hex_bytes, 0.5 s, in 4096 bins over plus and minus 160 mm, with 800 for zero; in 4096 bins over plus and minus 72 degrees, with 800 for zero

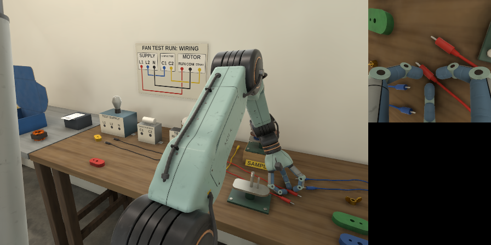R 379 482 626, 37 84 -41, -56 55 62, 25, tips 0 -21 133, 18 10 132, -18 10 132. Base. Camera 489, 0 34 94, 100 -1 0

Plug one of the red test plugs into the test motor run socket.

80081481D800800800E4C80084D8017CB7DA8018387DD802800800800
